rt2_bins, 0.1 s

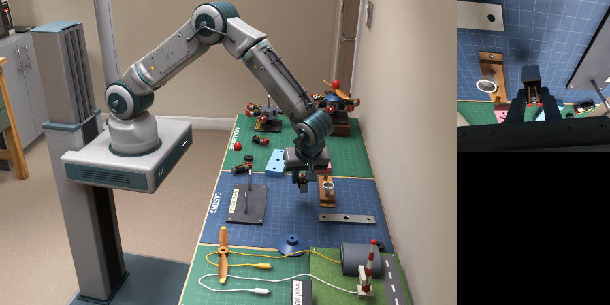R 585 -54 878, -15 43 -89, -94 -33 0, 25. Base. Camera 692 -1147 1530, -24 85 -47, 96 27 -1

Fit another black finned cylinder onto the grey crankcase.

0 126 133 146 128 128 128 255 128 128 128
